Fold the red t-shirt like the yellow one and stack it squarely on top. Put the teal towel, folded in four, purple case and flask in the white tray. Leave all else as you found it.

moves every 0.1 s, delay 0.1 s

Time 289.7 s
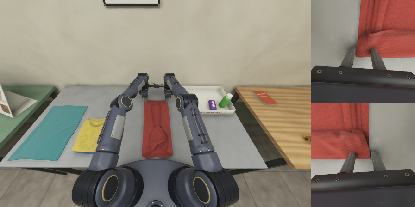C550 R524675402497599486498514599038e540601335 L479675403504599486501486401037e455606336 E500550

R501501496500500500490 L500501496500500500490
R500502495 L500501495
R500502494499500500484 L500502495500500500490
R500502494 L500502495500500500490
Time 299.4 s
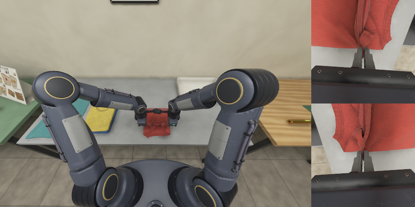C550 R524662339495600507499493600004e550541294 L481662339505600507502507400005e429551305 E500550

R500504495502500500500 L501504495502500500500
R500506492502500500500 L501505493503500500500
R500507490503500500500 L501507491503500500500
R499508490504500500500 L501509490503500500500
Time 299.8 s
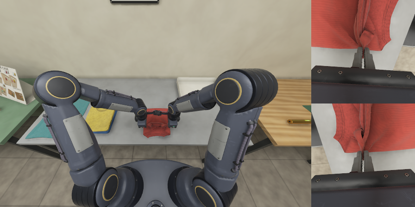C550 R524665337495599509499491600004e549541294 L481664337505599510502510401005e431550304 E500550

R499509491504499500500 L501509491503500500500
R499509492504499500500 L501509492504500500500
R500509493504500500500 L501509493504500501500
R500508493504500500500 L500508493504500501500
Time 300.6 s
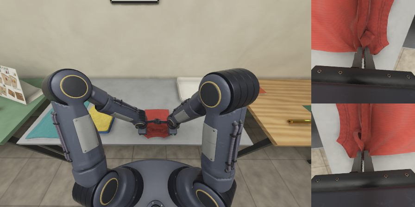C550 R523671332495598520498480598004e539541294 L482672332505598520501520402005e441548305 E500550

R500501499501500500500
hold
hold
hold
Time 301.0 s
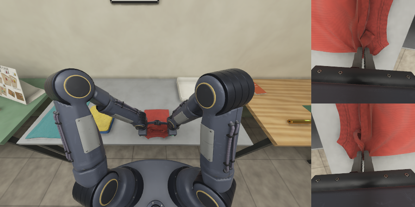C550 R523672332495598521498479598004e538541294 L482672332505598521502521402005e441548305 E500550

R500500499
hold
R500501499
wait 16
R500500499500500500510 L500500498500500500510
R500500498500500500505 L500500497500500500504
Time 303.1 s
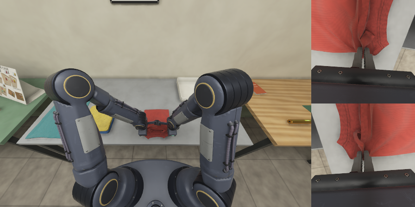C550 R523672331495598521498479598004e538542294 L482672332505598521502521402005e441548305 E500550

R500500496500500500512 L500500497500500500511
R500499496 L500500496
R500499495500500500517 L500500496501500500510
R500499495 L500499495
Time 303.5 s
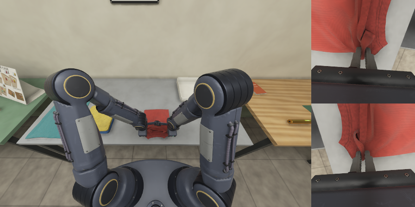C550 R523672330495598521498479598008e537541293 L482672331505598521502521402018e442547304 E500550

R501499494500500500527 L500499495500500500516
R501499494 L500499494
R500499494500500500512 L500499494500500500510
R500499494 L501499493
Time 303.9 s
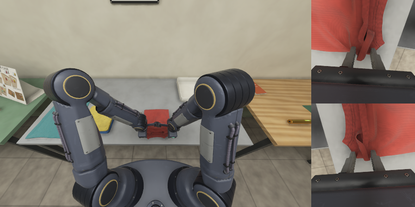C550 R523672328495598521498479598046e537541292 L482672328505598521502521402045e442547303 E500550

R500499493500501500507 L501499493500500500508
R500500493 L500499494
R500500495500500500503 L500500495
R500499497 L500500496
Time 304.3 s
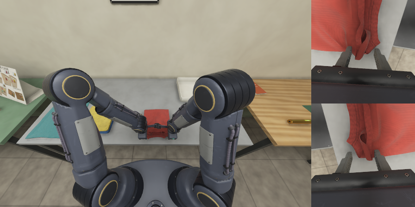C550 R523672326495598521499479598056e536540291 L482672326505598521502521402053e443546303 E500550

R500499498
R500499498
L500499499500500500503
hold
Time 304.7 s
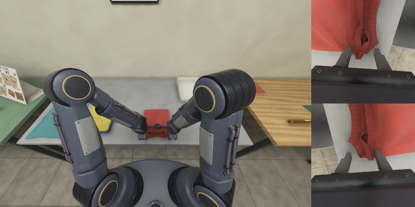C550 R523672325495598521499479598056e536540291 L482672326505598521502521402053e443546302 E500550

hold
hold
hold
hold
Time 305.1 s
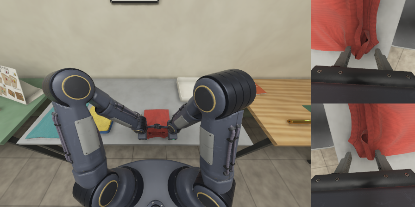C550 R523672325495598521499479598056e536540291 L482672326505598521502521402056e443546302 E500550

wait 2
R500500499 L500500499
L500500499501500500500
R500501500501500501500 L500501499
R501501500502500501497 L500501498502500500500e501501502
R501502500502500500500 L500502498502500500500e502501502
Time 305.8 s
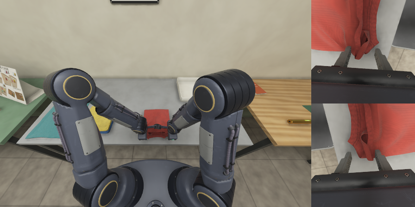C550 R523672326494597522499478598056e535540291 L482672326505597522502522403056e444546303 E500550

R500502500503500500500 L500502498502500500500
R500502500503500500500 L500502499502500500500
R500502500 L500502499503500500500
R500502500502500500500 L500502499503500500500
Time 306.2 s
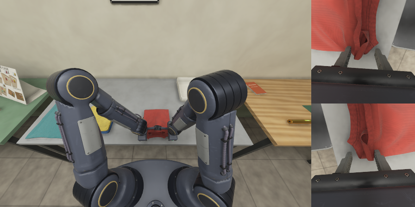C550 R523673326494597525499475597053e532541291 L482673326505597526502526403056e446546303 E500550

R500502500503500500500 L501502498503500499500
R500502500 L500502498
R501502499502500500500 L500502499502500500500
R501501500
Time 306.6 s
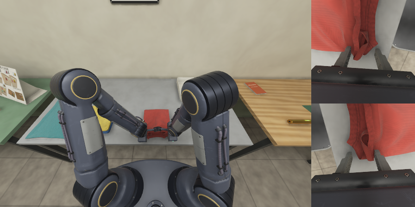C550 R523674326494596528499472596052e528542291 L482674325505596529502529404056e447547304 E500550

hold
L500502500
R500502500
hold
hold
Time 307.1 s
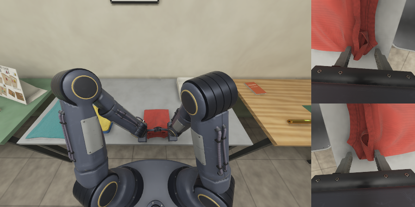C550 R523674326494596528499472596052e528542291 L482674325505596529502529404055e447547304 E500550

R500502500501500500493 L500501500501500500493
hold
hold
hold
hold
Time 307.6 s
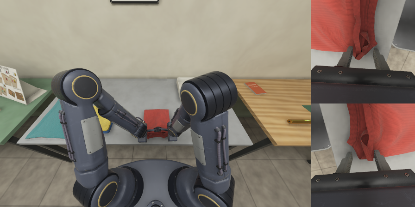C550 R523674326494596528499471596045e528542291 L482674325505596529502529404048e447547304 E500550

hold
R501501501501499500494 L500501501501500500494
R501501502 L500501502
R500501503501500500495 L500501503500500500494
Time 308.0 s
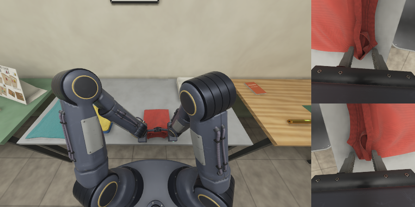C550 R523674327494596529498471596039e528542291 L482674325505596529502529404042e447547304 E500550

R500502503 L500501504
R500501503500500500494 L500501504500500500493
R500502504 L500501505
R500502503500500500494 L500501503501500500494
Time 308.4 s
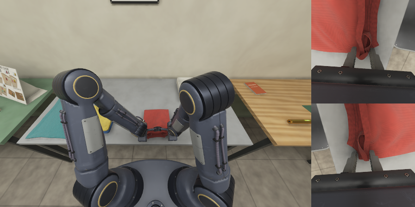C550 R523675328494596529499471596029e528543292 L482675327505596529502529404030e447548305 E500550

R500502503 L500501503
R500501503501500500494 L500501503500500500494
R500501504 L500501504
R501500503500500500494 L500500503500500500493
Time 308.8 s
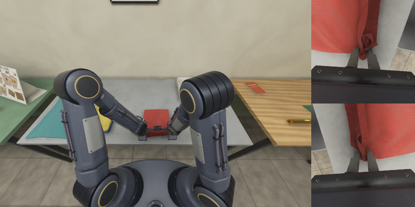C550 R523675329494596529499471596018e528543293 L482675328505596529502529404019e447548306 E500550

R501500503 L500500503
R501499502500500500495 L500500503500500500493
R500499502 L500500503
L500500502
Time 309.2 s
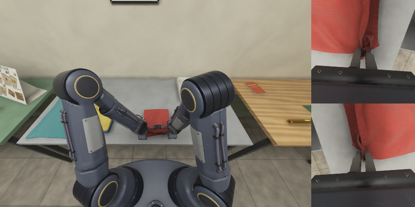C550 R523675331494596529499471596009e529543294 L482675330506595529502529404009e447548305 E500550

R500500501
hold
hold
hold
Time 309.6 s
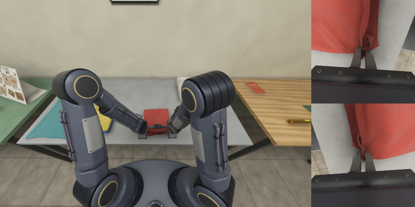C550 R523675331494596529499471596009e529543294 L482674330506595529502529404009e446548305 E500550

L500501500
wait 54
R500498500 L500499500
R500496501 L500497501
R500492502499500500500 L499494502498500501500
R500489503497500499500 L499491503497500501500
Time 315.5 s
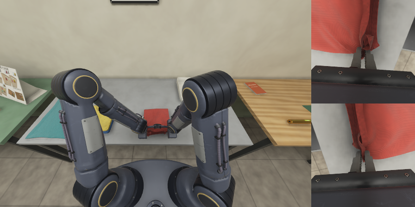C550 R523674331494596529499471596008e532542293 L482674331505596529502529404007e446547304 E500550

R500486504497500499500 L500487504497500500500
R500484505497500500500 L500484505497500500500
R500483506496500500500 L500483506496500500500
R500483506495500500500 L500484506495500500500
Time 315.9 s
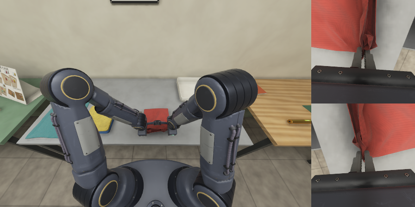C550 R523668334494597524498476597007e541539290 L481668333505597524502524403006e439545301 E500550

R500484506495500500500 L500485506495500500500
R500485507496500500500 L500485506496500500500
R500486507496500500500 L500486506496500500500
R500488506497500500500 L500487506496500500500
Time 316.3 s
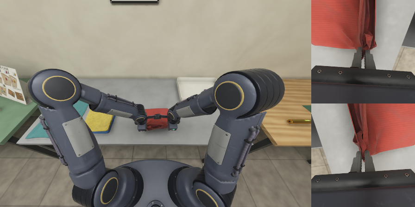C550 R523661337495598517498482598007e549538289 L481662336505598518502518402006e433546299 E500550

R500491504498500500500 L501490504
R500495502498500500500 L501495502499500500500
L500498500
R500499499 L500499500
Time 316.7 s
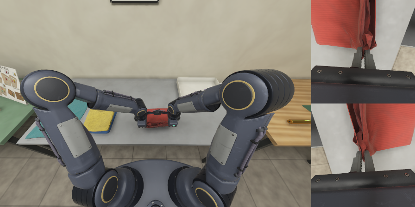C550 R523658339495599514498486599007e551538289 L482658338505599514502514401006e432546299 E500550

L500499499
hold
hold
hold
R500498500 L500498500499500500500
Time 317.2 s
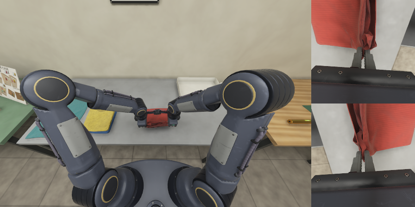C550 R523658338495599514498486599007e551538289 L482658338505599514502514401006e432546299 E500550

R500495502 L500495502
R500490504499500500500 L500490504499500500500
R500486506498500500500 L500486506499500500500
R500482508498500500500e503498496 L500482508498500500500
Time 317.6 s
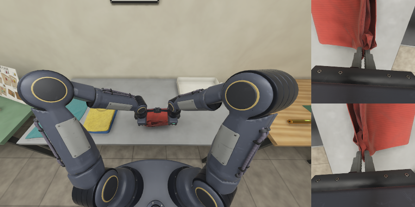C550 R523655340495599512498488599007e552538288 L481655339505599512502512401006e430546298 E500550

R500479509498500500500 L500479509497500500500
R499478509497500500500 L500478509497500500500
R500478509497500500500 L500478509497500500500
R500478509497500500500 L500477509497500500500
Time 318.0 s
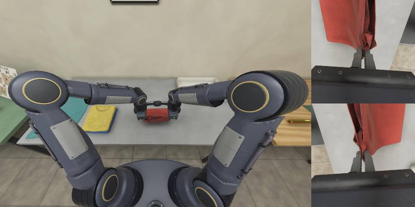C550 R523646344494600508498492600007e554537286 L481646344505600508501508400006e428545297 E500550

R500477508497500500500 L500477508497500500500
R500477509 L500477508497500500500
R500477509498500500500 L500477509497500500500
R500477509497500499500 L500477510498500500495
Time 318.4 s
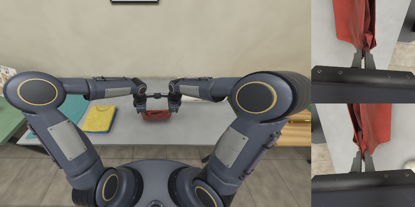C550 R523636348494600505498495600007e556537286 L481636348505600504501504400006e427545296 E500550

R500476508 L500477509498500500500
R500477506498500500500 L500477507498500500500
R500476505498500500500 L500476505498500500500
R500477502498500500500 L500476502
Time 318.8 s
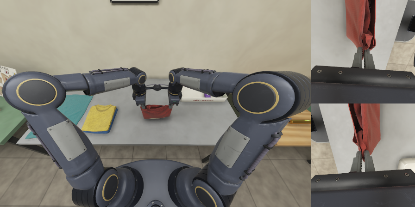C550 R523626352495600501498499600007e556537285 L481627351505600501501501400005e428545296 E500550

R500476499 L500476499499500500500
R500476497 L500476497
R500476496 L500476496
R500479495 L501478495
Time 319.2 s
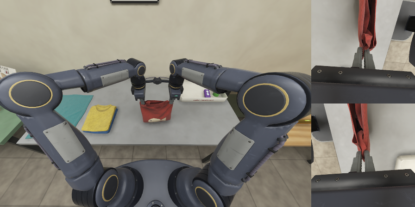C550 R523617351495600500498500600007e557536283 L481617351505600500501500400005e428543293 E500550

R500481494 L501481494
R500487495 L500488495
R500492496 L500492496
R500496498 L500496498
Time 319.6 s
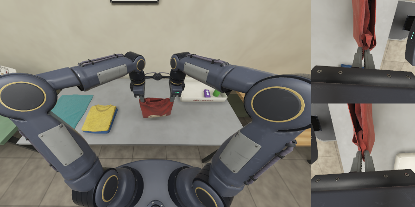C550 R523611350495600500498500600007e559535280 L481611349505600500501500400005e428542291 E500550

hold
hold
hold
hold
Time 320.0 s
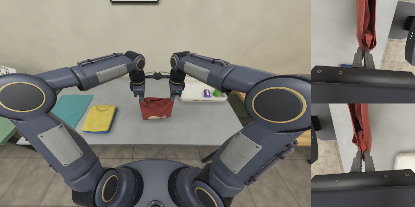C550 R523611349495600500498500600007e559535280 L481611349505600500501500400005e428542290 E500550

hold
hold
hold
hold
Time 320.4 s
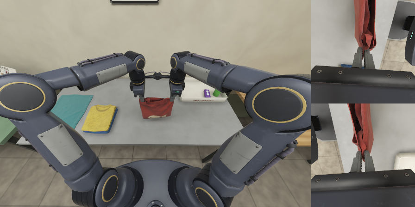C550 R523611350495600500498500600007e559535280 L481611349505600500501500400005e428542290 E500550

hold
hold
hold
hold
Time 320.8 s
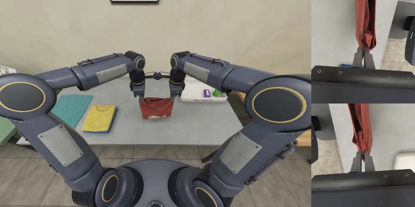C550 R523611350495600500498500600007e559535280 L481611349505600500501500400005e428542290 E500550

hold
hold
hold
hold
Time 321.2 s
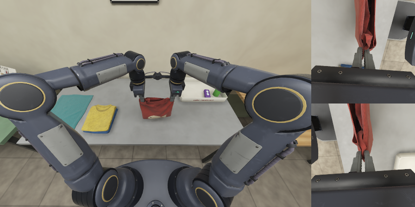C550 R523611350495600500498500600007e559535280 L481611349505600500501500400005e428542290 E500550

hold
hold
hold
hold
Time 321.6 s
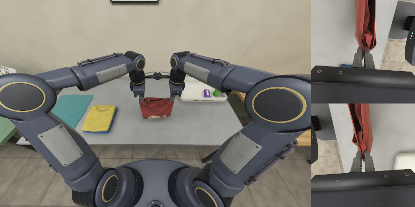C550 R523611350495600500498500600007e559535280 L481611349505600500501500400005e428542290 E500550

hold
hold
B500501500
B500507500
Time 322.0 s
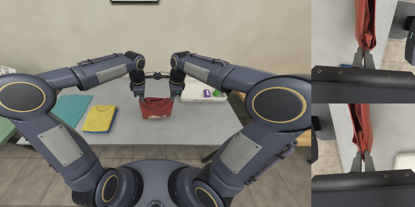C550 R523611350495600500498500600007e558535280 L481611349505600500501500400005e427542290 E500550

B499516500
B499526500
B499535501
B499544501
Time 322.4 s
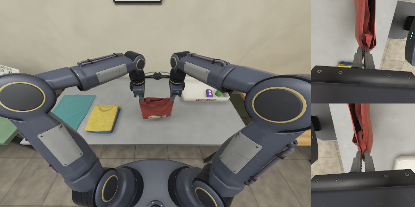C550 R523611350495600500498500600007e558535280 L481611349505600500501500400005e427542290 E500550

B498551500
B498558500
B498563501
B498567501
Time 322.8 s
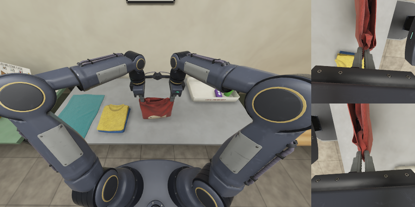C550 R523611350495600500498500600007e558535280 L481611349505600500501500400005e427542290 E500550

B497571501
B497572501
B497572501
B498571501
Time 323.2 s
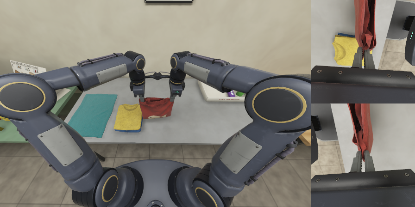C550 R523611349495600500498500600007e559535280 L481611349505600500501500400005e428542290 E500550

B498568501
B498562500
B498559500
B498552501
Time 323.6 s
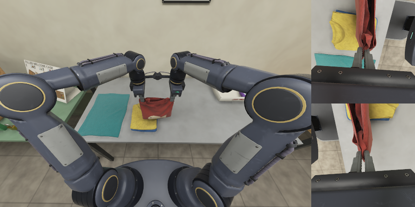C550 R523611350495600500498500600007e559535280 L482611349505600500501500400005e428542290 E500550

B498546501
B499537500
B499528500
B500518500
